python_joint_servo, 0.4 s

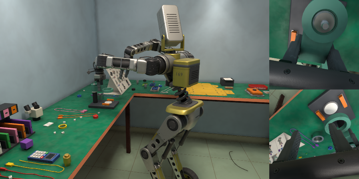R joints 111 -4 -96 92 91 -82 91, 400 111 239, 34 3 -94, -9 100 0, 55. L joints 97 33 -105 70 99 -82 -115, 553 218 141, 0 0 -100, 49 -87 0, 44. Torso joints 359. Base. Camera -670 1166 540, 65 -72 -26, -74 -67 -1
right.servo_j([1.941, -0.066, -1.676, 1.607, 1.583, -1.433, 1.591])
right.gripper.move(0.055)
left.servo_j([1.690, 0.577, -1.828, 1.226, 1.727, -1.423, -1.999])
left.gripper.move(0.044)
torso.move(0.359)
base.move(0.000, 0.000, 0.000)

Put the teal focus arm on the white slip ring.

left.servo_j([1.713, 0.571, -1.871, 1.224, 1.757, -1.402, -2.004])
left.gripper.move(0.055)
